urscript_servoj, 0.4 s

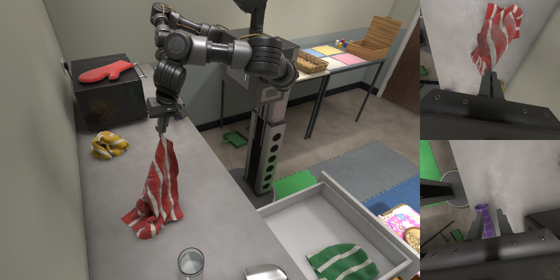R joints 114 31 -111 122 -62 13 91, 451 -163 1082, 0 17 -98, 100 0 0, 30. L joints 128 35 -121 77 -74 33 44, 623 328 1238, 18 -19 -97, 98 4 18, 3. Torso joints 808. Camera 766 1016 1739, -33 -70 -63, -90 43 0
servoj([1.9981, 0.5473, -1.9411, 2.1314, -1.0813, 0.2340, 1.5914]) # right
rq_move(186) # right
servoj([2.2373, 0.6065, -2.1097, 1.3360, -1.2850, 0.5801, 0.7603]) # left
rq_move(249) # left
set_torso([0.808])

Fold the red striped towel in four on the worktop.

servoj([1.9994, 0.5478, -1.9406, 2.1315, -1.0817, 0.2352, 1.5915]) # right
servoj([2.3669, 0.5511, -2.1383, 1.3891, -1.2548, 0.7839, 0.8883]) # left
rq_move(255) # left
